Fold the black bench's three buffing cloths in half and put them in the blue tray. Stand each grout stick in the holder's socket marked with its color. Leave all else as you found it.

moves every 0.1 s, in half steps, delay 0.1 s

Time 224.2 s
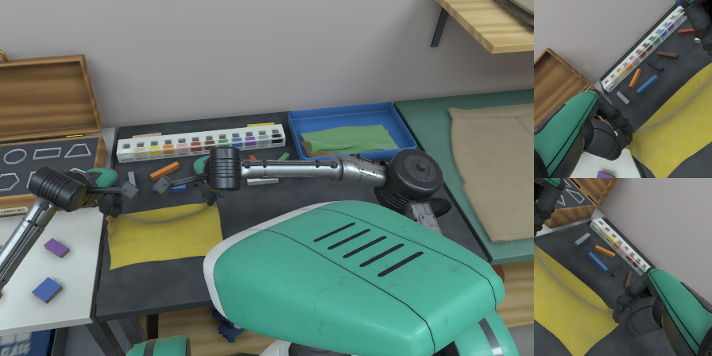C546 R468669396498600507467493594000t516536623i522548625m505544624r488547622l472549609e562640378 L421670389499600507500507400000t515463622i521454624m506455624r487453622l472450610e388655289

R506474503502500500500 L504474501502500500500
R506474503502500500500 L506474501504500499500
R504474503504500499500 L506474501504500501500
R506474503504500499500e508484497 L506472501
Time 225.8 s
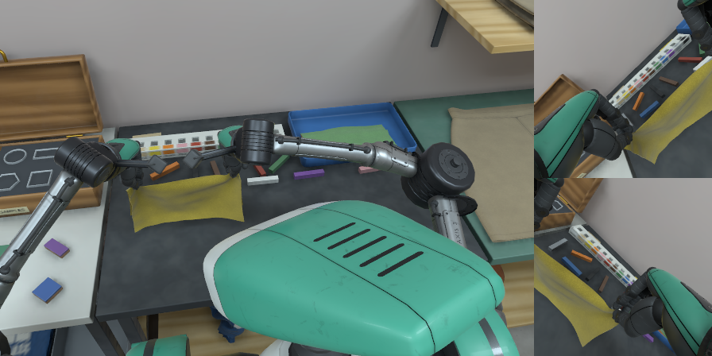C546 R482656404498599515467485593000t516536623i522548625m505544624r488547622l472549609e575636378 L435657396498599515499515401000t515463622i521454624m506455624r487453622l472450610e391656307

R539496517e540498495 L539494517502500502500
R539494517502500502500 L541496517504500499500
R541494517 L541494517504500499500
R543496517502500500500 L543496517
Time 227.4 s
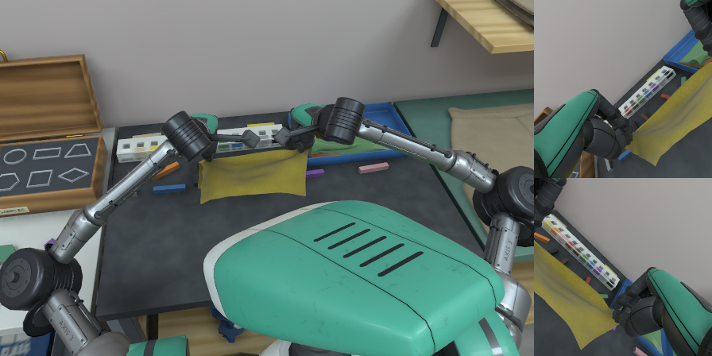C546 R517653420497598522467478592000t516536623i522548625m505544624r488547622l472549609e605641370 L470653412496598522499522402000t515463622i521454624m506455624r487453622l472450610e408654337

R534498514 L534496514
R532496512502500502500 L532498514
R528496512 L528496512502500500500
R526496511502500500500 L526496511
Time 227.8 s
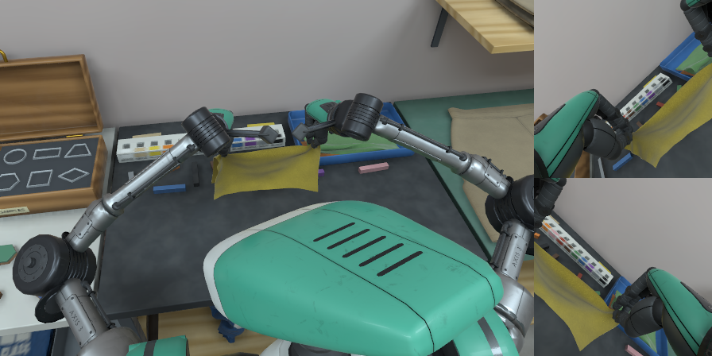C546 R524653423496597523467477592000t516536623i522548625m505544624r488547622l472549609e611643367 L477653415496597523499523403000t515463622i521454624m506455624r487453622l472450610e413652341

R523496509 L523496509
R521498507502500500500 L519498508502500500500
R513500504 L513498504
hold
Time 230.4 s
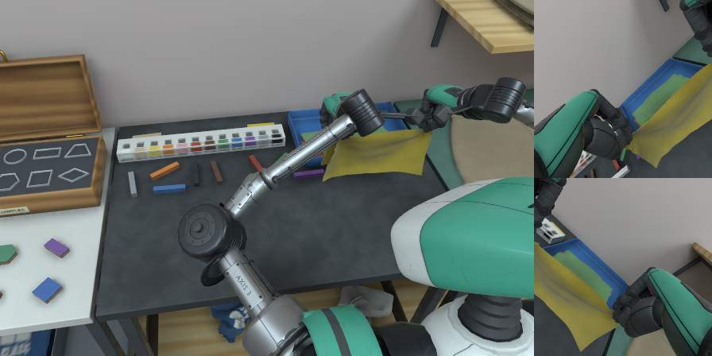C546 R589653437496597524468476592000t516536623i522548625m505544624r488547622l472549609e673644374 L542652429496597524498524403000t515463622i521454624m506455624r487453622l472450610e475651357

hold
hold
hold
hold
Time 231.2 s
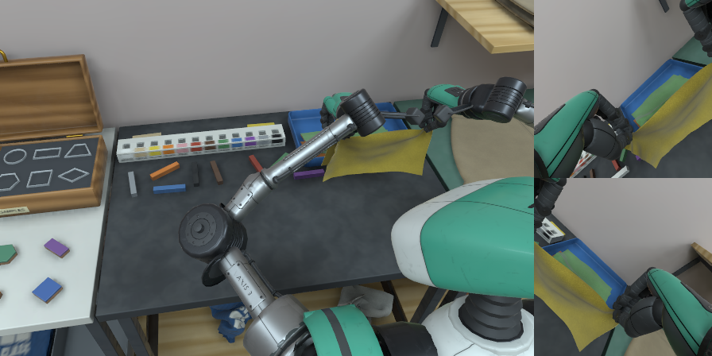C546 R588652436496597524468476592000t516536623i522548625m505544624r488547622l472549609e673644374 L541653429496597524498524403000t515463622i521454624m506455624r487453622l472450610e476651357

hold
hold
hold
hold
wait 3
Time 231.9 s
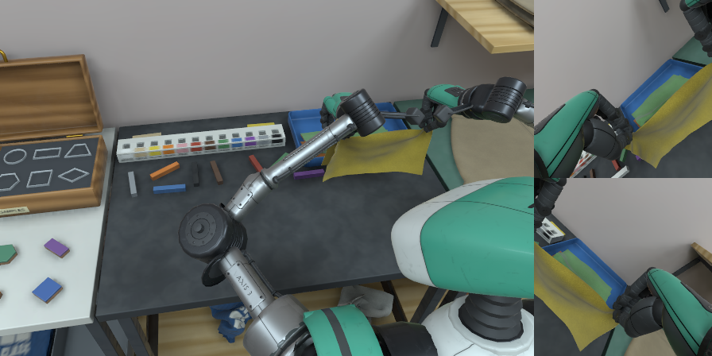C546 R588653436496597524468476592000t516536623i522548625m505544624r488547622l472549609e673644374 L541653429496597524498524403000t515463622i521454624m506455624r487453622l472450610e476651357

hold
hold
hold
hold
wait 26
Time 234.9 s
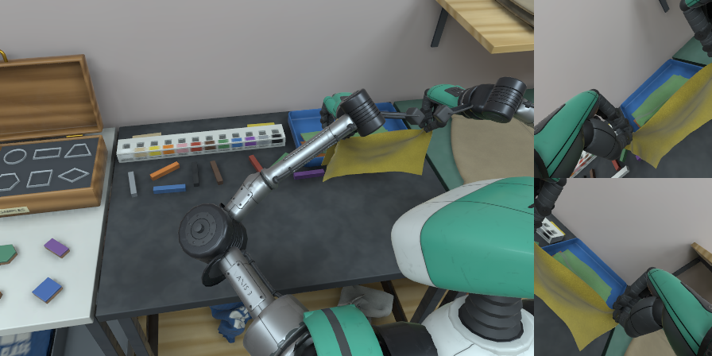C546 R588652436496597524468476592000t516536623i522548625m505544624r488547622l472549609e673644374 L541653429496597524498524403000t515463622i521454624m506455624r487453622l472450610e476651357

hold
hold
hold
hold
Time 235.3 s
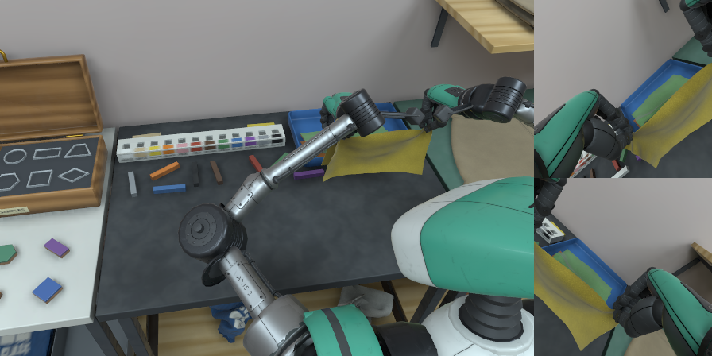C546 R588652436496597524468476592000t516536623i522548625m505544624r488547622l472549609e673644374 L541653429496597524498524403000t515463622i521454624m506455624r487453622l472450610e476651357

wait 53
R499498508502500500500 L499500508502500500500
R498498516 L498500516
R497500521504500501500 L497500521504500501500
R497500525 L495498523
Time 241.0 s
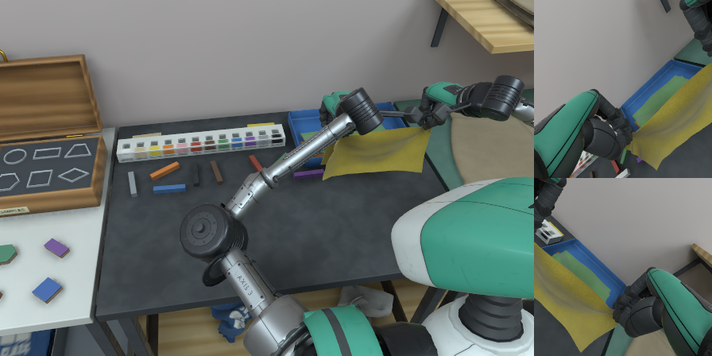C546 R588652439496597525468475591000t516536623i522548625m505545624r488547622l472549609e672644375 L541653431496597525498525403000t515463622i521454624m506455624r487453622l472450610e476651357

R495500525504500501500 L495498525504500501500
R495498527506500501500 L496498529506500499500
R496500529506500499500 L496500529506500499500
R494500533506500501500 L494500531506500501500
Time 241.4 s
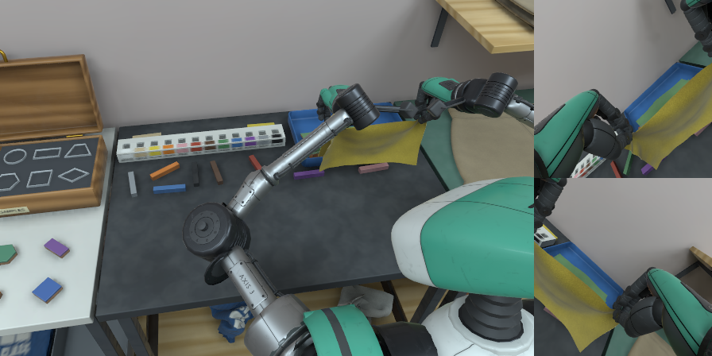C546 R587652445495596528468472590000t516536623i522548625m505545624r488547622l472549609e671645376 L540653437496596529498529404000t515463622i521454624m506455624r487453622l472450610e477652358

R494498533506500501500 L494500533506500501500
R494498533506500501500 L494500533506500501500
R494498535506500501500 L494500535506500501500
R495500537506500501500 L495498537506500501500
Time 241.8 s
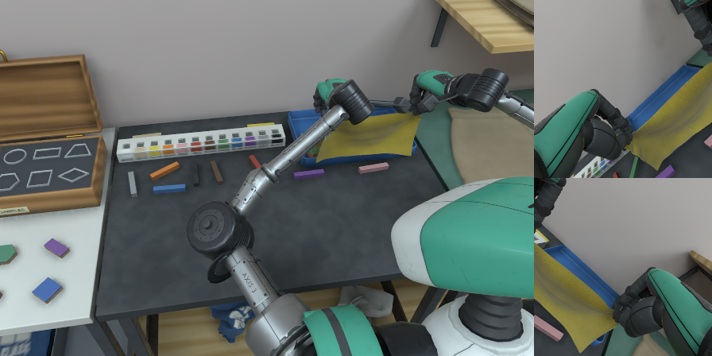C546 R585653453495595532468468589000t516536623i522548625m505545624r488547622l472549609e668646378 L538653445495594533498533406000t515463622i521454624m506455624r487453622l472450610e479652359

R495500537508500501500e487496508 L495498537506500501500
R495498539508500501500 L493500537508500501500
R493496537508500501500 L493500537508500501500
R493500539506500501500 L493500539506500501500e509496505
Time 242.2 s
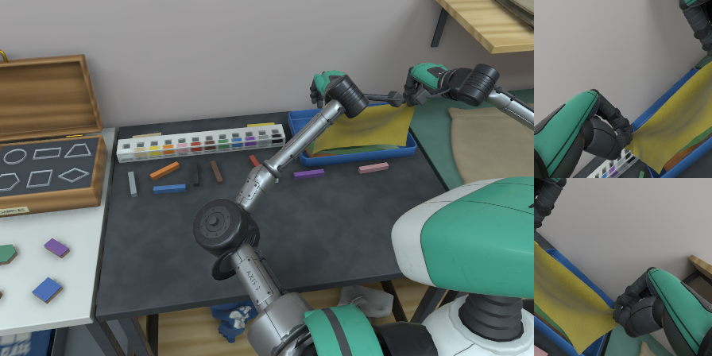C546 R583653462494593537468463587000t516536623i522548625m505545624r488547622l472549609e664646380 L537653455494592538497537407000t515463622i521454624m506455624r487453622l472450610e482653361

R495500539506500501500 L493500539506500501500
R495498539508500501500 L493498539508500501500
R493498539508500501500 L493498539508500501500
R493500539508498501500 L495498539508500501500
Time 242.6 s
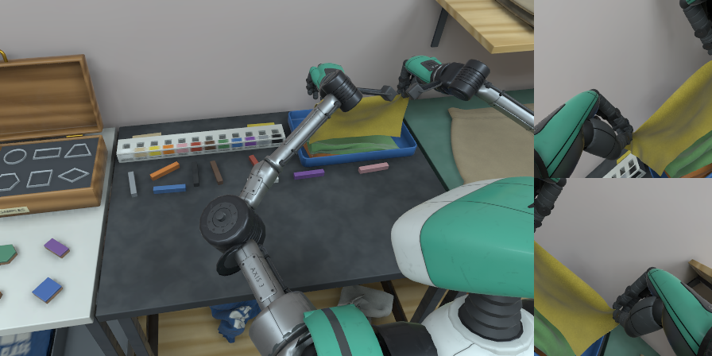C546 R582653470494591541469459586000t516536623i522548625m505545624r488547622l472549609e661647382 L535653463493591541497541409000t515463622i521454624m506455624r487453622l472450610e484652362

R493500539508500501500 L495500539508500499500
R495498539508500503500 L493500537508500501500
R495498537508500503500 L493500537508498501500
R495498537508500501500e483496506 L495498537506498501500
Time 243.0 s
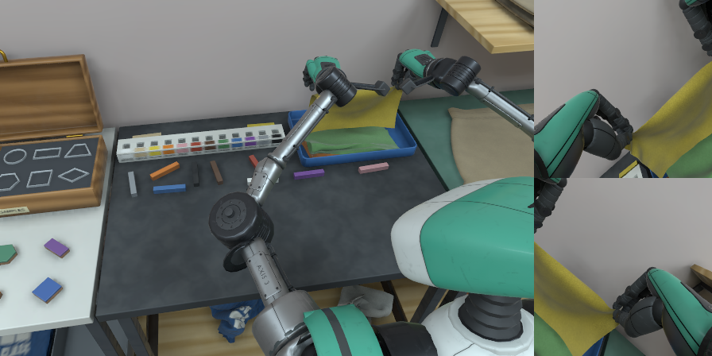C546 R581653479492589546469454583000t516536623i522548625m505545624r488547622l472549609e656648384 L534653471492589546497546411000t515463622i521454624m506455624r487453622l472450610e487652364

R493498535508500501500 L494498535506500501500
R494498535506500501500 L494498533508500501500
R494500533506500501500 L494500533508500501500
R496498531508500501500 L494502531506500501500
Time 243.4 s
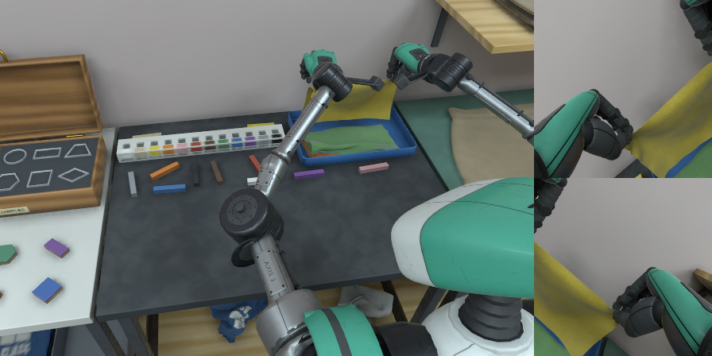C546 R579653487492586550469451581000t516536623i522548625m505545624r488547622l472549609e651647386 L532653480492586550497550413000t515463622i521454624m506455624r487453622l472450610e492652366

R496498529508500501500 L494500529506500501500
R496500529506500501500 L495500527506500501500
R495504523506500501500 L497504523506500501500
R496508519506500501500 L496508519506500501500
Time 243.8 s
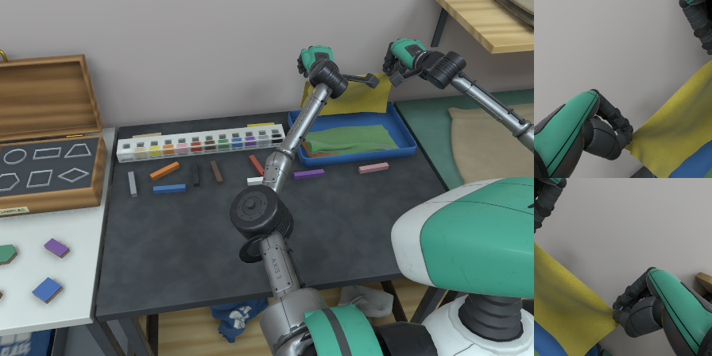C546 R578653495491584554469446578000t516536623i522548625m505545624r488547622l472549609e646648388 L531654487491584554496554416000t515463622i521454624m506455624r487453622l472450610e497652368

R498512516506500501500 L496512517506500501500
R498514516506500501500 L496514517506500499500
R498514516 L498514514506500499500e504502501
R496514513504500501500 L498514514506500501500
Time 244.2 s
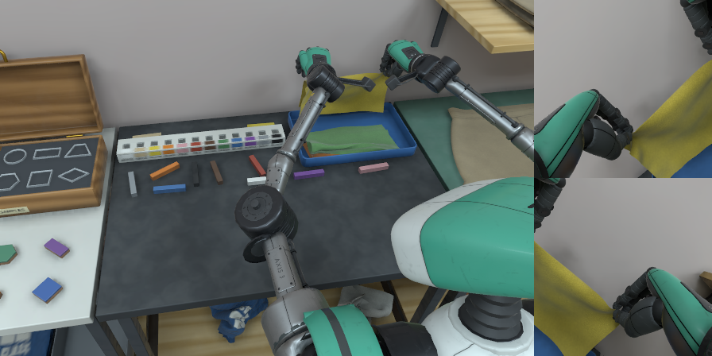C546 R577657499490582557470443576000t516536623i522548625m505545624r488547622l472549609e644650389 L530657491491582557496557418000t515463622i521454624m506455624r487453622l472450610e499653368

R495512511506500501500 L498510512
R499510510 L499510508504500499500
R501504506502500500500 L499504504
hold
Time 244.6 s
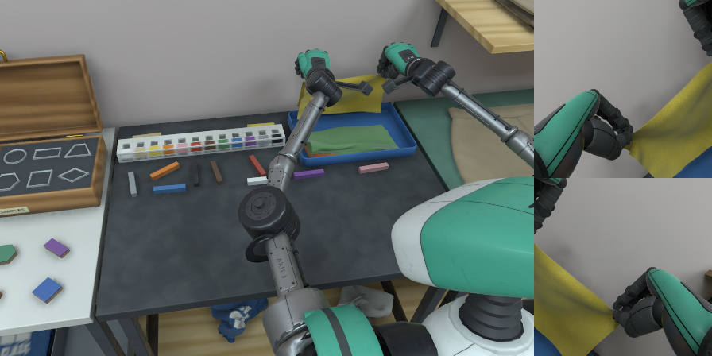C546 R577659501490580559470441575000t516536623i522548625m505545624r488547622l472549609e643652389 L530659493490580559496559420000t515463622i521454624m506455624r487453622l472450610e500654368

hold
hold
L500500500
L500500500
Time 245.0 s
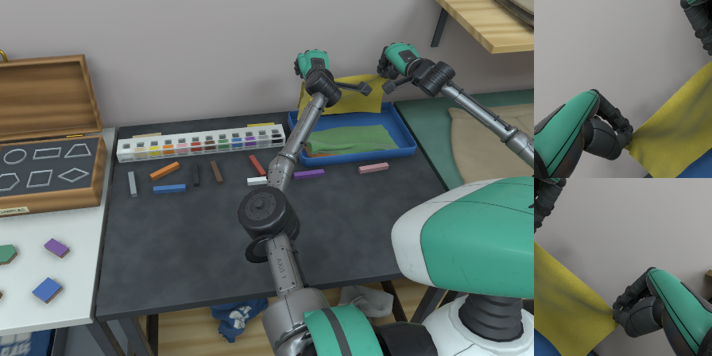C546 R577659501490580559470441575000t516536623i522548625m505545624r488547622l472549609e643652389 L530659493490580560496560420000t515463622i521454624m506455624r487453622l472450610e500654368

hold
hold
hold
hold
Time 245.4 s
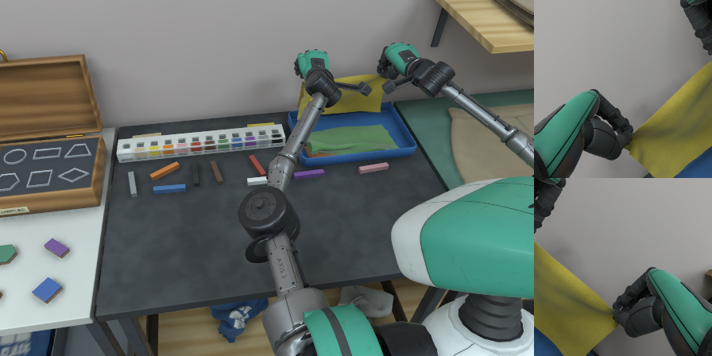C546 R577659501490580559470441575000t516536623i522548625m505545624r488547622l472549609e643652389 L530659493490580560496559420000t515463622i521454624m506455624r487453622l472450610e500654369

hold
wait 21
R498504502502500500500 L500504502
R499512504 L499512504502500502500
R499518506502500502500 L499518506
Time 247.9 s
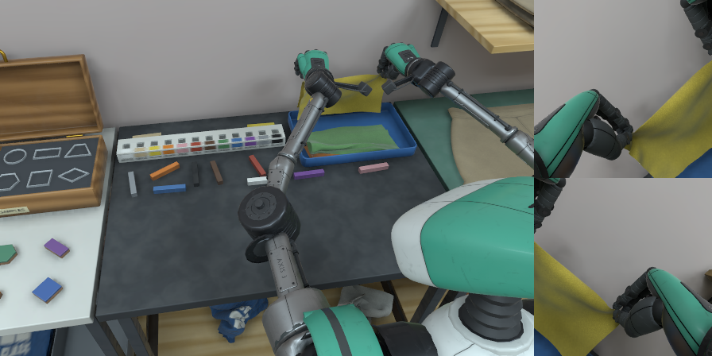C546 R577659501490580560470440574000t516536623i522548625m505545624r488547622l472549609e642652389 L530659493490580560496560420000t515463622i521454624m506455624r487453622l472450610e500654369

R497520506504500501500 L499520506504500501500
R497520506504500499500 L499520506
R499520506504498499500 L499520506504500501500
R499520506504498501500 L499520506504500499500
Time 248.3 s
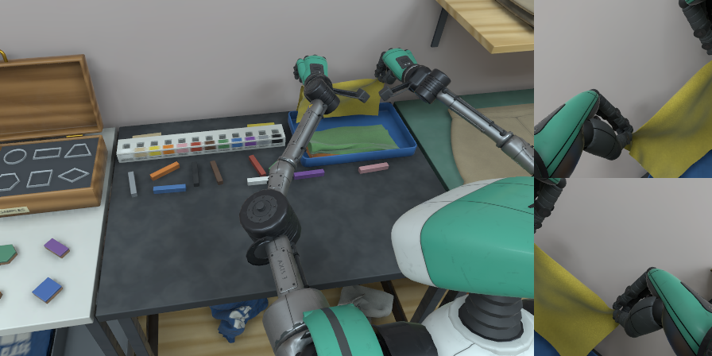C546 R576664503490578562470438573000t516536623i522548625m505545624r488547622l472549609e642655389 L529664495490578562495561421000t515463622i521454624m506455624r487453622l472450610e501657369

R501520504504500501500e502508500 L499520504504500499500
R500516498 L500516498
R501512490 L503512490t504471486
R502510484 L502510486
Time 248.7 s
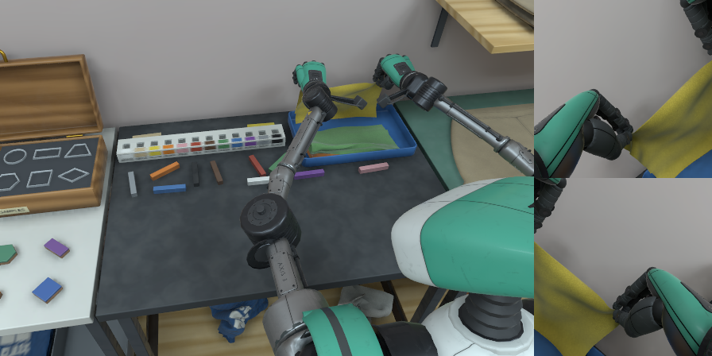C546 R576668504489577563470437571000t516536623i522548625m505545624r488547622l472549609e642657389 L529668496490577563495563423000t515463622i521454624m506455624r487453622l472450610e500659368

R504510481 L502510484
R504512481 L504512481l501501500
R504512481 L503510479
R503512477 L505510477
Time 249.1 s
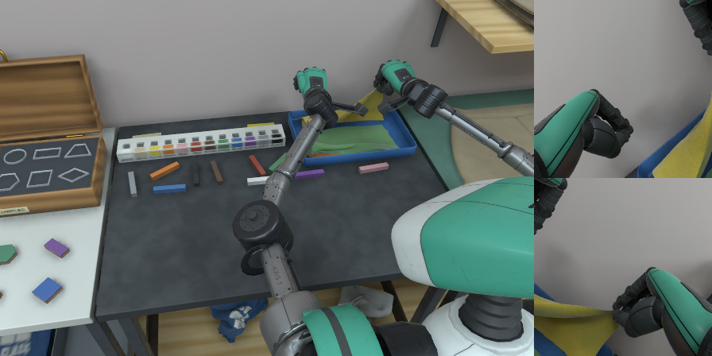C546 R577670500489576564470436571000t516536623i522548625m505545624r488547622l472549609e646659388 L530671492490577563495563423000t514458621i521454624m506456624r487453622l472451610e496662367

R505510475498500500500 L505512475i498515491m499503496r500496500l500496500
R505512473 L505512473498500500500e477506491
R504514471 L504512471
R504512471498500498500 L506512471t504485493i499513494m500503498
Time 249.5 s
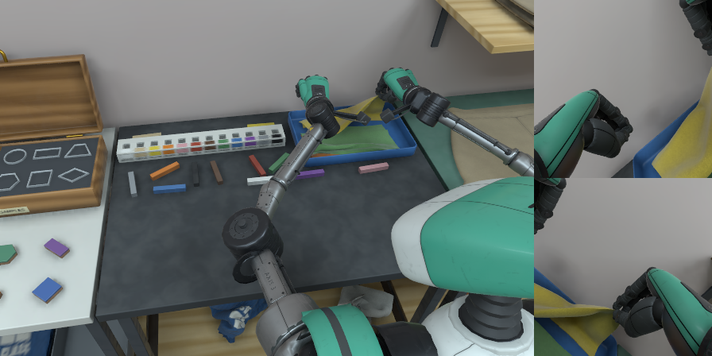C546 R578673495489577563471437572000t516536623i522548625m505545624r488547622l472549609e651662386 L531673487490577563495563423000t514456620i521452624m504455623r487450622l473448610e492665365

R507510473 L505510473498500500500t503494497i500508497m500501500
R503510475 L503508477t502502500i501504499m500498501
R503508479498500500500e517498494 L504508481t501510502i502500500m500496502
R502504488 L503504490t500511502i500499501
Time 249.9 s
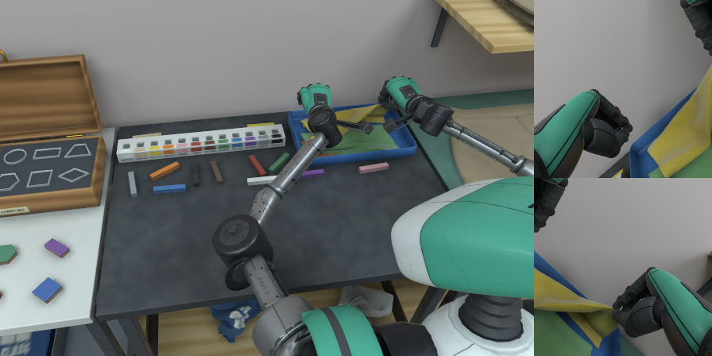C546 R579676489490577563470438572000t516536623i522548625m505545624r488547622l472549609e656664384 L532676481489577563495562422000t514457620i522451625m504454624r487449622l473447610e487667363

hold
Lt501498499i500503499m500501499
Lt503481493i499510495m500505497
Lt500501502i500496501m500499501
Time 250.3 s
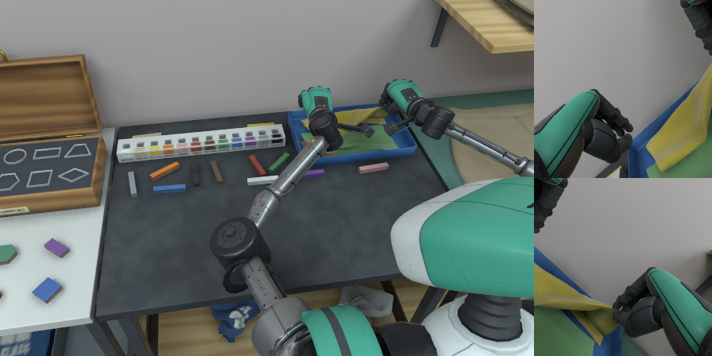C546 R579676488490578562470438573000t516536623i522548625m505545624r488547622l472549609e657663384 L532676480489577562495562422000t514466622i521452625m503450625r487449622l473447610e487668362

Lt500504503
Lt501503502i500494502
Lt501498501
hold
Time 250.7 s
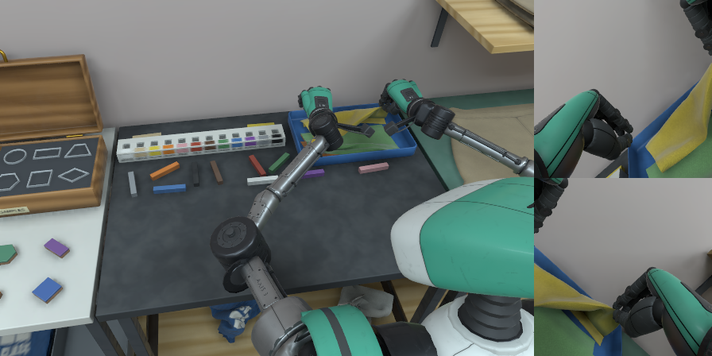C546 R579676488490578562470438573000t516536623i522548625m505545624r488547622l472549609e657663384 L532676480489577562495562422000t514465623i521452625m503450626r487449622l473447610e487668362

hold
Lt500497500i500498500
Lt501496500i500499500m501500499
Lt501496500
Lt501495500
Lt501497500
Lt501495499i500501500m500501500
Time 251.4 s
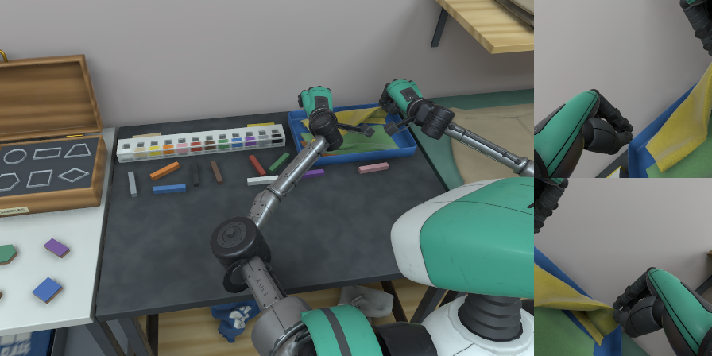C546 R579676488490578562470438573000t516536623i522548625m505545624r488547622l472549609e657663384 L532676480489577562495562422000t514461625i521452625m504450625r487449622l473447610e487668362

Li499500500
hold
Li500502499
hold
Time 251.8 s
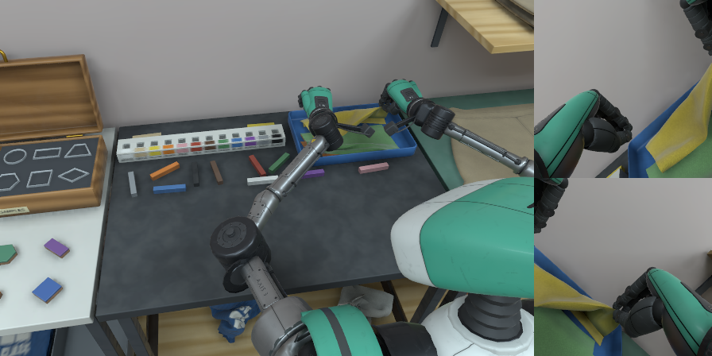C546 R579676488490578562470438573000t516536623i522548625m505545624r488547622l472549609e657663384 L532676480489577562495562422000t515460625i520449626m504450625r487449622l473447610e487668362

hold
hold
Lt501496499
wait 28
R498494502 L502500498496500499500t501497499i499502499r500499500l500499500
R497490504500498500500 L501500496494502499500t500504500i500495501m499493501r500492501l499493500
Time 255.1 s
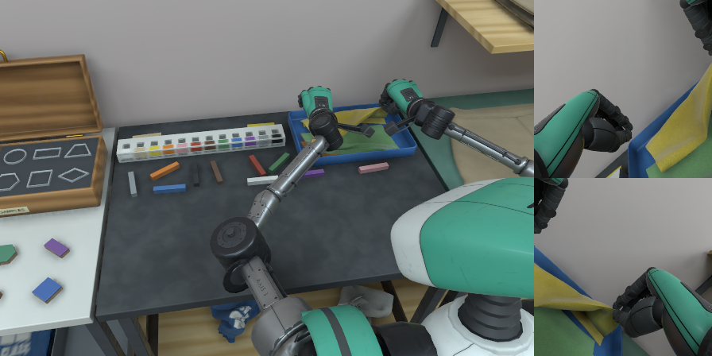C546 R579676488490578562470438573000t516536623i522548625m505545624r488547622l472549609e657663384 L532677480490578561496561421000t515459624i521449626m504450625r487449622l473447610e487668362

R497488506500498498500 L503498494494502499500t500516500i501483501m499483501r500483501l499485501
R497486508498498498500 L503498494492502499500t500523500i501478500m500480500r500481500l499478500
R497484510498498498500 L505498493490502499500i499484500m500487499r501487499l500484500
R497482510498498498500 L505498493490502499500i499489499m500488500r500491499l501491499
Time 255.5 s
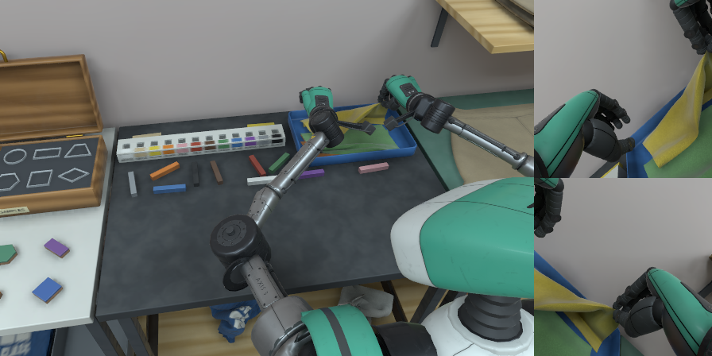C546 R578673490489579561468439573000t516536623i522548625m505545624r488547622l472549609e655661385 L533677479491581557495557418030t515477625i522431626m504432626r487431622l471428610e487667362

R495482511498498498500 L505498493490502499500m500493500r500493499l501495499
R496480513500498498500 L505498493490502499500
R496482513499498496500 L505500493488502500500r500498500
R496482513497498496500 L505500493488502500500
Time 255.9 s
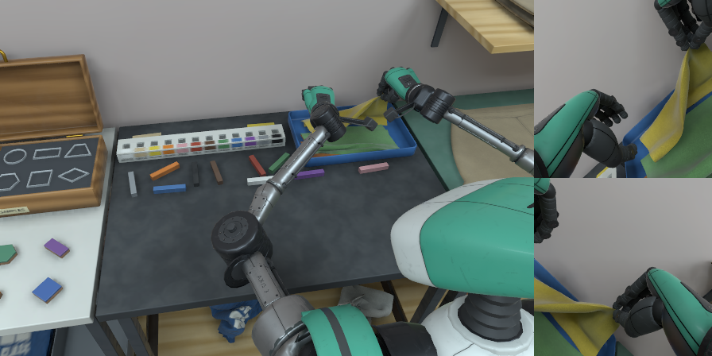C546 R577670492490580560466441573000t516536623i522548625m505545624r488547622l472549609e653659386 L534677477492586551494551414044t515483624i521424625m504424625r487423621l472421609e487665363

R496480513498498498500 L505500493488502500500
R495480511498496498500 L505500491488502500500
R495478511 L507498493488502500500
R497480510498498498500 L505498493488502500500e506484503
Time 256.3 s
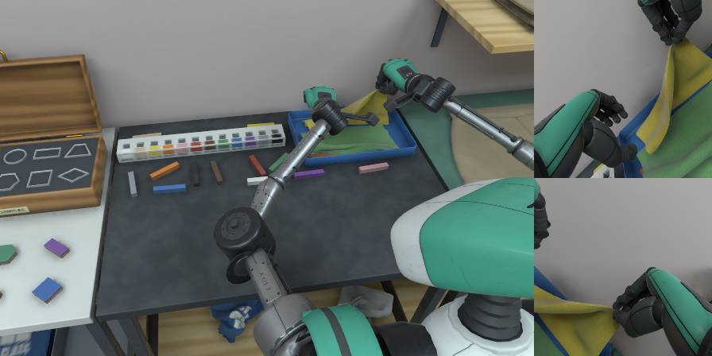C546 R576666495490581558463443574000t516536623i522548625m505545624r488547622l472549609e649655387 L535677475493590543493542410044t515483624i521424625m504424625r487423622l472421609e489663364

R495482511498498498500 L505498493490502499500
R497480510500498498500 L505498493490502499500
R497484510500498498500 L503502494490500499500
R497486510498498498500 L503500496492500499500
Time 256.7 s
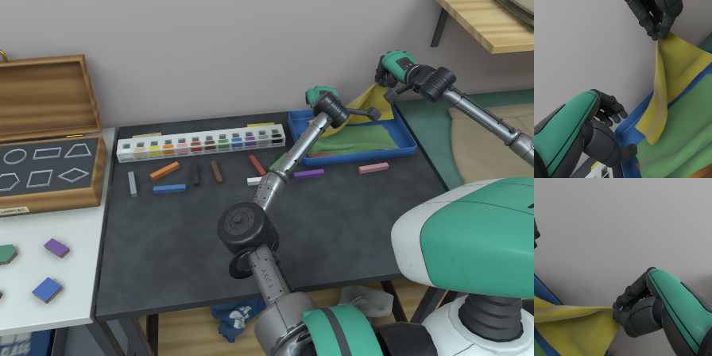C546 R575663497490582557461445574000t516536623i522548625m505545624r488547622l472549609e646652388 L537677474494593535492535407044t515483624i521424625m504424625r487423622l472421609e490660365

R497486508 L503498496494502499500
R497488504500498498500 L501498496494502499500
R498494502 L501498496
R500496500500500500500
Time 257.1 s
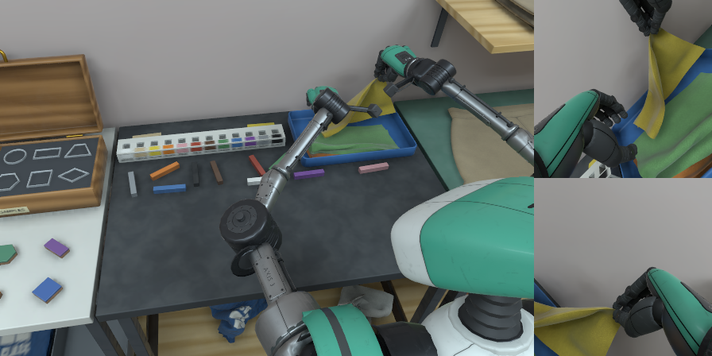C546 R575660499491583555459446574000t516536623i522548625m505545624r488547622l472549609e642650389 L537678473495595530491530405044t515483624i521424625m504424625r487423622l472421609e492660366

hold
hold
hold
R500500500
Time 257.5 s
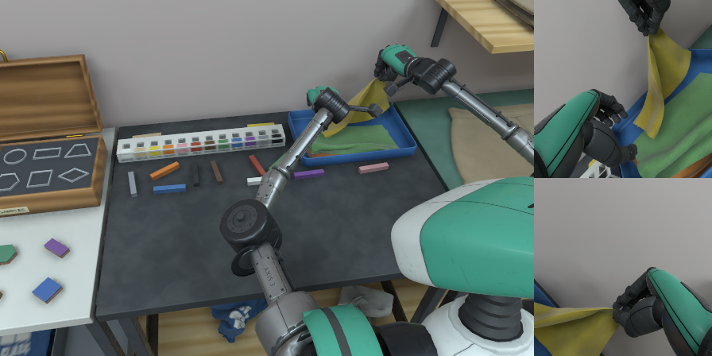C546 R575660499491583555459446574000t516536623i522548625m505545624r488547622l472549609e642650389 L537677473495595530491530405044t515483624i521424625m504424625r487423622l472421609e492659366

hold
hold
hold
hold
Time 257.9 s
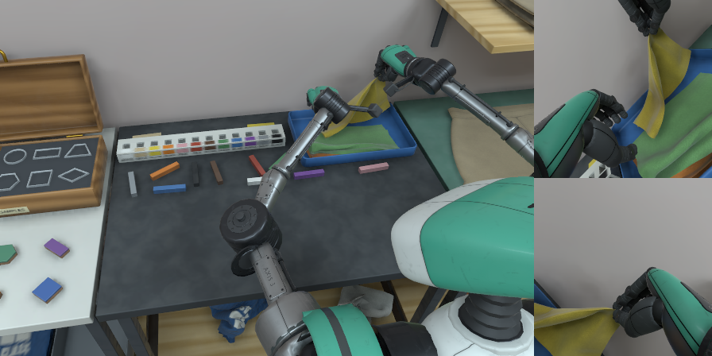C546 R575660499491583555459446574000t516536623i522548625m505545624r488547622l472549609e642650389 L537677473495595530491530405044t515483624i521424625m504424625r487423622l472421609e492659366

hold
hold
hold
hold
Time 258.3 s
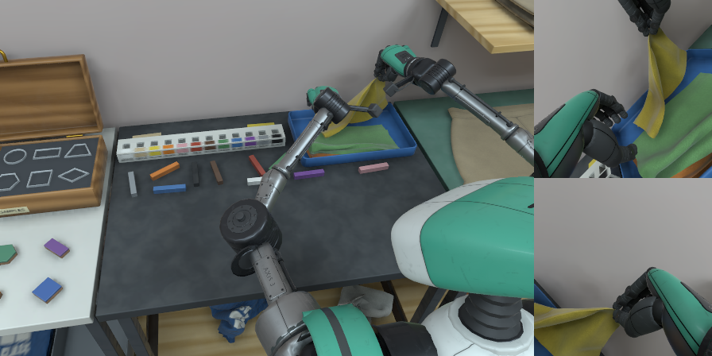C546 R575660499491583555459446574000t516536623i522548625m505545624r488547622l472549609e642650389 L537677473495595530491530405044t515483624i521424625m504424625r487423622l472421609e492659366

hold
hold
hold
hold
hold
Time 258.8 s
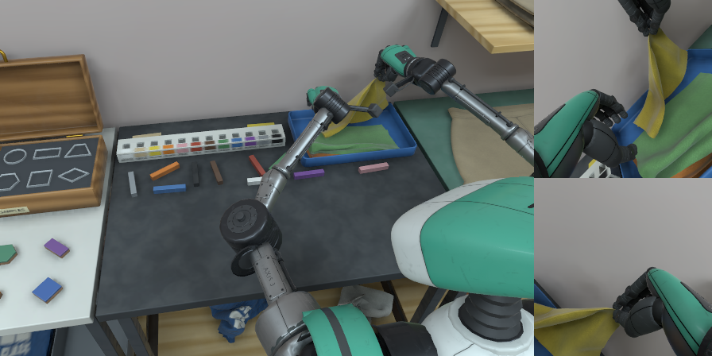C546 R575660499491583555459446574000t516536623i522548625m505545624r488547622l472549609e642650389 L537677473495595530491530405044t515483624i521424625m504424625r487423622l472421609e492659366

hold
hold
hold
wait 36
R500496498 L504502499502498500500t500498500i500501500r500502500l500502500
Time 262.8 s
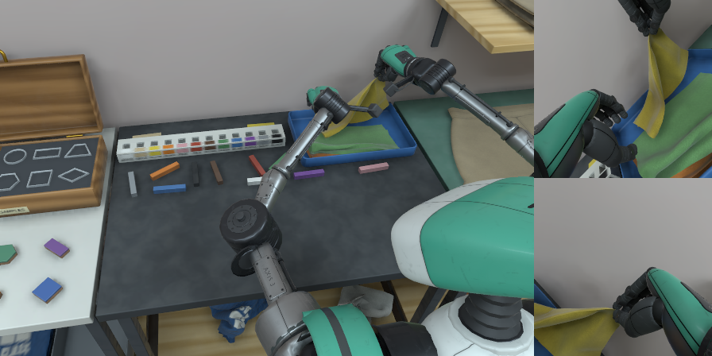C546 R575660499491583555459446574000t516536623i522548625m505545624r488547622l472549609e642650389 L537677473495595530491530405044t515483624i521424625m504424625r487423622l472421609e492659366

R500494498 L508504501504496499500t501492499i500504499m500502499
R500492498 L512506500504494499500t500497500i500501500m500501500
R499490496498500500500 L514506498504494499500t501493499i500504500m500503500
R497490496 L516506498506494497500t500503501i500499501m500500501
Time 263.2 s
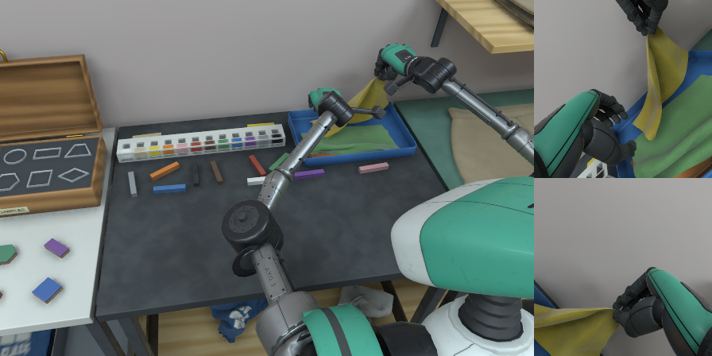C546 R574659499490583555459446574000t516536623i522548625m505545624r488547622l472549609e642650389 L539679473495594533495532406038t515478624i521426625m504425625r487425622l472423609e492660366

R497490496 L518508500506494497500
R499490496 L520510499506492497500
R499488496498500498500 L518510500508492497500t500502500
R499488496 L518510500508492499500
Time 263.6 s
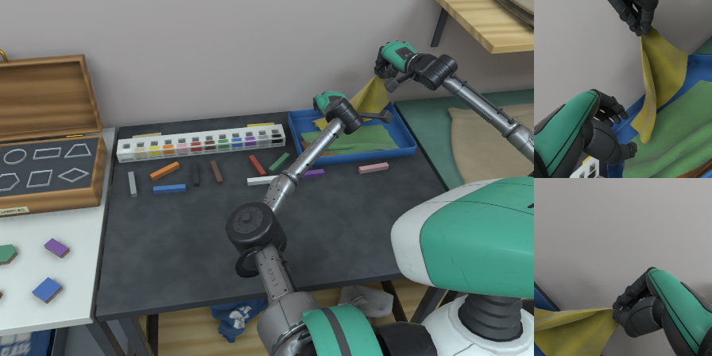C546 R574657498491584554459448575000t516536623i522548625m505545624r488547622l472549609e641649389 L544681473495593537501537407040t515480625i521425626m504425626r487425622l472423609e494663366

R497488494 L520510499506492499500
R499490494 L520508499506492497500
R499490496 L518508500508492497500
R497488496498500500500 L518508500508492497500
